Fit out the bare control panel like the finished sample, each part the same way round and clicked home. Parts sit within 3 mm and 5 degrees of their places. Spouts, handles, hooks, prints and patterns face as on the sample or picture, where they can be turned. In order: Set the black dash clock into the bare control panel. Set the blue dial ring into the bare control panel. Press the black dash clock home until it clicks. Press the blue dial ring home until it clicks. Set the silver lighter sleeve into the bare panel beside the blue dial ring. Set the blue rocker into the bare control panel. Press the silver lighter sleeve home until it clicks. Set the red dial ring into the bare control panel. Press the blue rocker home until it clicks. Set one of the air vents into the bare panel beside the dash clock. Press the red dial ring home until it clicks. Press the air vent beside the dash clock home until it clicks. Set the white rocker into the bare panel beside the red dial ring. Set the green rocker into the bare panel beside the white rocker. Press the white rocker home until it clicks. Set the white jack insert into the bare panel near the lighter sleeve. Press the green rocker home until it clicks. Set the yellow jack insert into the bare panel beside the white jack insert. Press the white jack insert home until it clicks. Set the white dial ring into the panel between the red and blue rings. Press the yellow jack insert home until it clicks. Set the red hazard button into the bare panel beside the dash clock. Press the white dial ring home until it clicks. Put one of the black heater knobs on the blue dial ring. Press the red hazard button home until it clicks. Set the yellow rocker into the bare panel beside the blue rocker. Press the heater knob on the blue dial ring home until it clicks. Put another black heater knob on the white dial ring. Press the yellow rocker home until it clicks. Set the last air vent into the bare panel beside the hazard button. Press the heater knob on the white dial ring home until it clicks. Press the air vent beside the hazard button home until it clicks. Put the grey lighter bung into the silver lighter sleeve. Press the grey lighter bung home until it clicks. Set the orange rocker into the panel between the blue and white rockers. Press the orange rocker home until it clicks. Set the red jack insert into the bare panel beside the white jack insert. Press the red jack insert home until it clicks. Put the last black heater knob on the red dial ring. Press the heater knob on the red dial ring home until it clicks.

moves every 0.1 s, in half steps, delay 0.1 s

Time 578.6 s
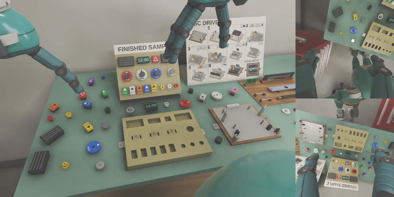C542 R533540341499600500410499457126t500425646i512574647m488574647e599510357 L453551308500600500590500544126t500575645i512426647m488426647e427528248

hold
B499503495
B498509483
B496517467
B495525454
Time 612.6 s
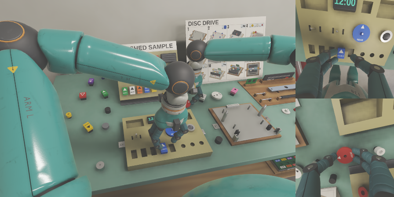C542 R547622385500600500400500497036t500473645i512525646m488527646e612551353 L518609327499600501596501527031t500522645i512474649m488475650e448533318

R484438487500488500500 L383492517498426498500m500491497e402500425
R460432464500468500500 L373498517498418498500t500508500e404506415
R438444442500448500500 L375498518500418500500e414512415
R420470426498434500500 L374500520500418500500e426520417
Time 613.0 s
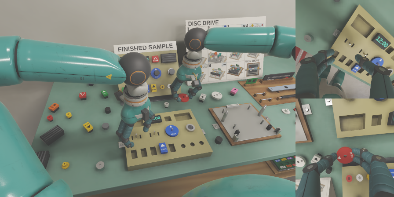C542 R541610380500600500402500481036t500473645i512525646m488527646e611546352 L493607330501600500567499574052t500535646i512466647m488466647e429532303

R413494419498426500500 L374502520500418500500e440520420
R408502416500422500500 L372500519500418502500
R408502414500422502500e421498500 L372498519500418502500
R410500416498422500500e416498495 L375500518500418502500
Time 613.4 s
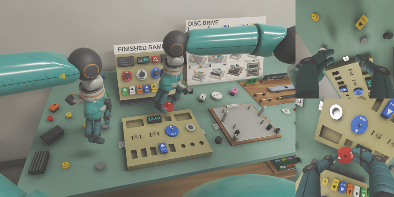C542 R522608362500600500427500432036t500473645i512525646m488527646e597544353 L466607334500600500511500599053t500535646i512466647m488466647e414537285

R410500416500424500500e408506491 L377502518500418500500
R409502418500426502500e411506486 L376502520500420500500
R420508426498434502500 L376504520500420502500
R443516447498450502500 L383508517500424502500
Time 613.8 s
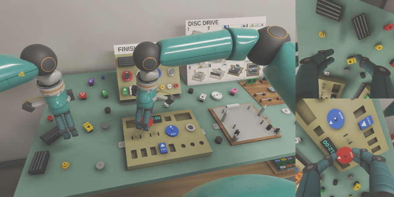C542 R502608344500600500474500403036t500473645i512525646m488527646e578544351 L439607338501600500452500588053t500535646i512465647m488466647e408541272

R465520467500470500500 L404522515500436502500
R486512487500486500500 L439538509502460502500
L473538505502482502500
R502500500500502502500 L491522502
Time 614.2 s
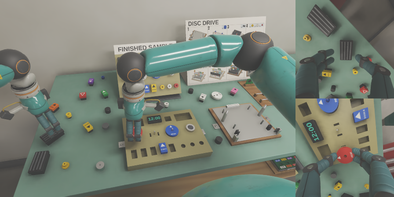C542 R496611339501600499494500400036t500473645i512525646m488527646e568547349 L421613340500600500422500562053t500535646i512465647m488466647e406544269

hold
L502500500500500500500
hold
hold
L500500500
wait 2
R500500502500498500500 L500502500
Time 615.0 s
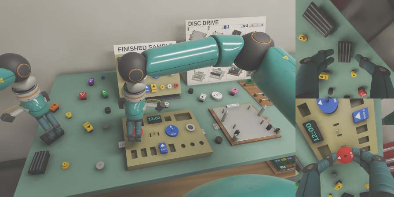C542 R496611338500600499493499400036t500473645i512525646m488527646e569547349 L421615341500600500421500561053t500535646i512465647m488466647e406545269

R502504502502496502500 L500506500
R504506501 L502510502
R502508500 L502512502
R500508500 L500512502
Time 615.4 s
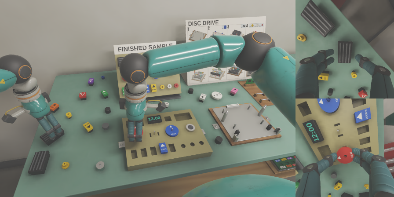C542 R496611339499600500495500400036t500473645i512525646m488527646e570548350 L421616341500600500421500561053t500535646i512465647m488466647e406545269

R500510500 L500512500
R500510500 L500512500
R500512500 L500512500
R500512500t500509498i500494499 L500512500t500498500i500503500m500502500
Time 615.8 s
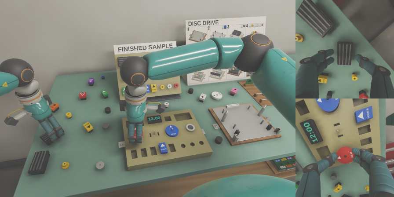C542 R496613339499600500495500400036t500473645i512525646m488527646e570549350 L421619341500600500421500561053t500535646i512465647m488466647e406546270

R500510500t500504499i500497499m500497499 L500512500t500495500i500506500m500505500
R500506500t500499500i500501500m500501500 L500510500t500495500
Rt500498500i500502500m500502500 L500508500t500495500i500506500m500505500
Rt500497500i500503500m500503500 Lt500495500i500506500m500505500
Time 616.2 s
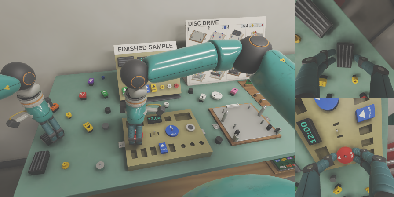C542 R496615339499600500495500400038t500472645i512526646m488528646e570550350 L421621341500600500421500561044t500531646i512470647m488469647e406546270

Rt500496500i500504500m500504500 Lt500495500i500506500m500505500
Lt500495500i500506500m500505500
Rt500497500i500503500m500501500 Lt500500499i500501499m500505500
R500498500i500502500 Lt500496498i500504498m500503499
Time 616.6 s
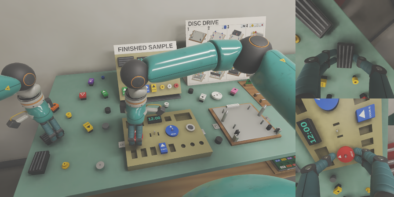C542 R496615339499600500495500400045t500469645i512530647m488532646e570550350 L421622341500600500421500561037t500528646i512474648m488474647e406546270

R500492500 Lt500491498i500507498m500505499
R501486504t500499500i500501500 Lt500487497i500509498m500506498
R501486514 Lt500488497
R501490529 Lm500507498
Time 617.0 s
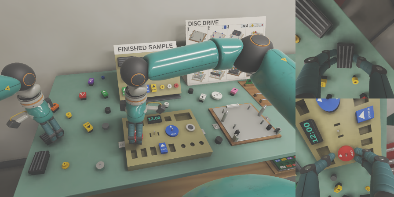C542 R496613340499600500495500400047t500467645i512532647m488532646e570549350 L421622341500600500421500561036t500527645i512475647m488474647e406546270

R501496539e502496500
R502506535500500498500
R501518518
R502530502
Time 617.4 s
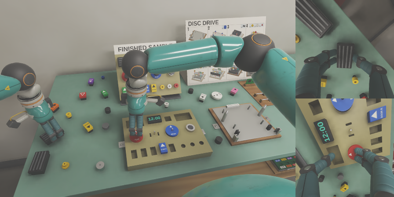C542 R497613346500600500495500400048t500467645i512532647m488532646e571549350 L421622341500600500421500561036t500527645i512475647m488474647e406546270

R502534498m500501500
R504540499i500502501m500502501
R504538501i500503502
Ri500504503m500505503
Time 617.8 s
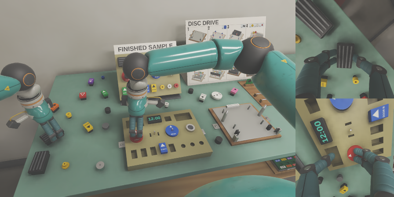C542 R497615346498600499495498400045t500467645i512529644m488529644e571551351 L421621341499600500421500561036t500527645i512475647m488474647e406546270

Ri500505504m500506504
Ri500506504m500507504
Ri500507504
Ri500507504m500508504 L499500504500500498500
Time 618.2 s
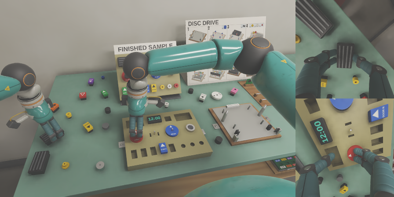C542 R497615346498600498495498400045t500467645i512529645m488529645e571551351 L421621341499600500421500561036t500527645i512475647m488474647e406546270

Ri500508504m500508504
Ri500508505m500509504
R502524500504500499500i500509505m500509504 L502486502
R500504498502500500500m500510504 L506458503500502500500
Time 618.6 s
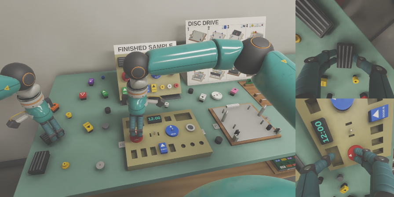C542 R497615346498600498495497400046t500467645i512530646m488530646e571551351 L421621341500600500421500561036t500527645i512475647m488474647e406546270

R508484501i500509503 L531442506500510500500e508480503
R523468510504504499500 L569444511500520500500
R548464529504510499500t500501500i500499499m500501500e546474506 L601458515500528500500
R574478550504514499500i500494497m500495498e571476511 L617482517500532500500
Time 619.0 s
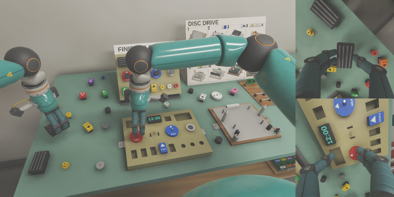C542 R500610348499600498493498400055t500467645i512539649m488539650e574550351 L432610343500600501428500569036t500527645i512475647m488474647e407543271

R592492564504518499500i500493497m500493497e587490514 L622498521500536500500
R597496569502520498500m500494497e594498511 L626500521500536500500
R601500569500520498500e595500505 L629500520500536500500
R601500568500520498500m500498500e589502500 L627500517500536500500
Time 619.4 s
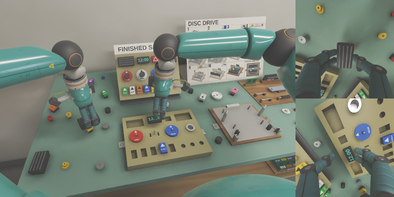C542 R520608362499600500479500402047t500468645i512531646m488532647e591547354 L458609347500600500448499585036t500527645i512475647m488474647e414538285

R599502567500520500500m500499500e586506496 L623502519500536498500
R597500569500520500500e581504491 L618502520500536498500
R597500569500520500500e574502487 L603508515500530500500
R597498569500520500500e568502484 L577516510500522500500
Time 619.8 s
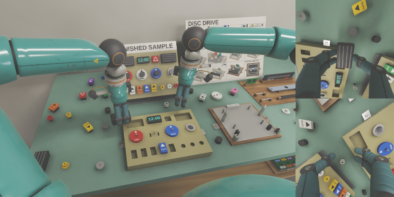C542 R541608376499600500465500406046t500468645i512531646m488531646e610547353 L484609351500600500473500596036t500527645i512475647m488474647e427535302

R597504567500520498500e560506485 L546518506500514498500
R592510562500518498500e549510487 L518510503
R572516550502514500500
R549532533500510500500
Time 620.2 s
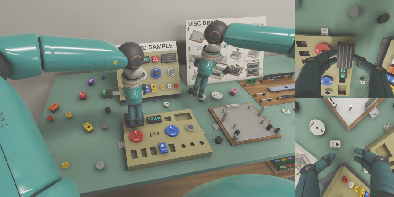C542 R562609390500600500452500412046t500468645i512531646m488531646e623549350 L493612352500600501481500598036t500527645i512475647m488474647e434535309

R525530519500506498500
R509516508
hold
hold
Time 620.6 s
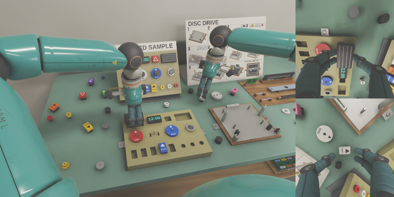C542 R567614393500600500449500414046t500468645i512531646m488531646e626551349 L492612352501600501481500598036t500527645i512475647m488474647e434535309

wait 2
R500502500 L500504500498500502500
R502506500 L502508498498498502500
R502510500 L503510496498498502500
R502510498 L502508498
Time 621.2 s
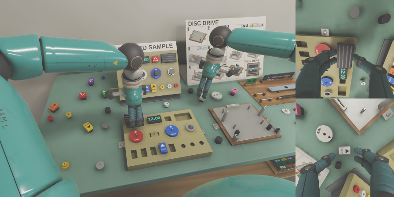C542 R567614393500600500449500414046t500468645i512531646m488531646e626552349 L493613352500600500480500598036t500527645i512475647m488474647e434536310

R502510498500500502500 L500508498
R502512500 L500510500
R502512502 L500510500
R500512500 L500508500
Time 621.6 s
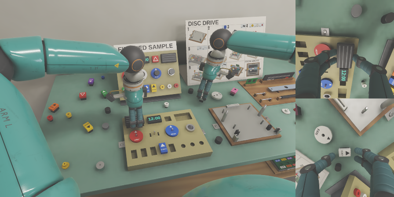C542 R567616393499600500449500414046t500468645i512531646m488531646e627553349 L493615352500600499480501598036t500527645i512475647m488474647e435536311

R500512500t500502500i500498500m500498500 L498508500t500492498i500508498
R500512500t500505500i500495500m500495500 L498508500t500497499i500503499m500503499
R500512500 L498508500t500501500i500499500m500499500
R498508500t500505500i500495500m500495500 Lt500502500i500498500m500498500
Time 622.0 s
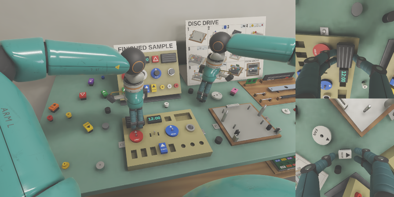C542 R568619393499600500449500414043t500469645i512530646m488530646e627554349 L493616352500600499480501598036t500527645i512475647m488474647e435537311

Rt500504500i500495500m500495500 Lt500503500i500497500m500497500
Rt500504500i500496500m500495500 Lt500503500i500496500m500496500
Rt500504500i500496500m500496500
Rt500499500i500495500m500500501 Lm500498500
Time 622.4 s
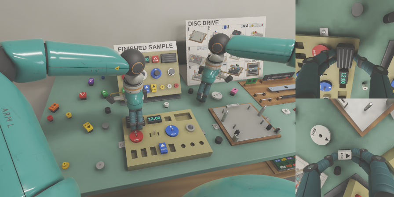C542 R567620393500600500449500414032t500475645i512524646m488524646e627554350 L493616352499600499480501598042t500530645i512471647m488471647e435537311

Rt500503499i500498499m500498499 L500498500
Rt500507498i500496499m500495498 L500490500
Rt500511497i500494498m500492498 L499482504
Rm500494498 L497478514
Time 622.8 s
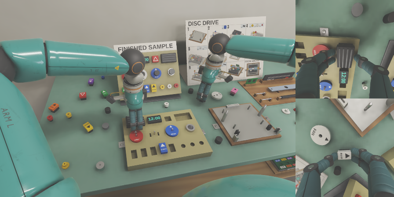C542 R567620393499600500449500414031t500475645i512523646m488523646e627554350 L493616352500600499480501598045t500531645i512469647m488469647e434537311

Rt500510497i500493498m500493498 L496482524
L493490535
L491502537502500498500
L493516527i500507499m500504499
